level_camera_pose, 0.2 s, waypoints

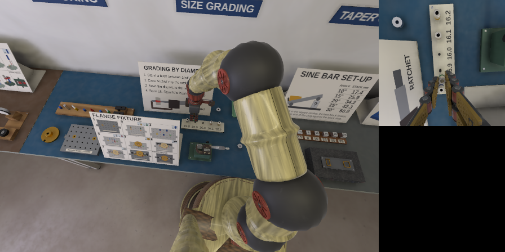R 29 851 441, 0 100 -2, -12 -2 -99, 14. Camera 940, 0 91 41, 100 0 0
R507713360500600498488498401014

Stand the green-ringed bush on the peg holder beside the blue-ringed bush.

R507713361499600499488499401000
